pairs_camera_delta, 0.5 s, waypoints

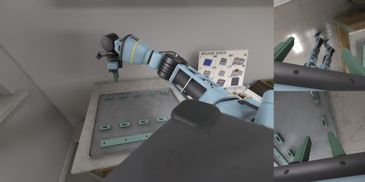R -126 -80 604, 0 74 67, -3 -67 74, 40. L -396 235 43, 0 75 66, 36 -62 70, 110. Base. Head -39 42. Camera 538, 0 -74 -67

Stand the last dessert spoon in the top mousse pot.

R: position x=-89 y=+34 z=+28 rotation rx=+0.1 ry=-5.4 rz=-4.7 | L: position x=+0 y=+0 z=+0 rotation rx=+0.0 ry=+0.0 rz=+0.0
